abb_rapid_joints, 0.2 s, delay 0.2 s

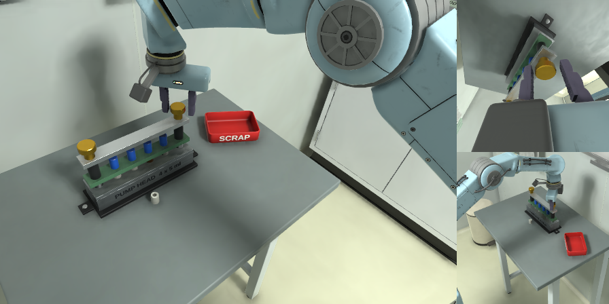R joints -6 58 -1 53 -23 82 28, 739 64 150, 0 0 -100, -73 -69 0, 40. Torso joints 529. Camera 297 335 527, 50 -52 -69, -65 -75 8
MoveAbsJ [-5.6,58.3,-0.7,52.5,-22.9,82.1,28.2], vmax, fine, tool0;
g_MoveTo 39.6;
Set_torso [529.2];

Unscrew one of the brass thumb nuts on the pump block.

MoveAbsJ [-7.9,59.3,-9.6,51.0,-15.4,83.5,73.6], vmax, fine, tool0;
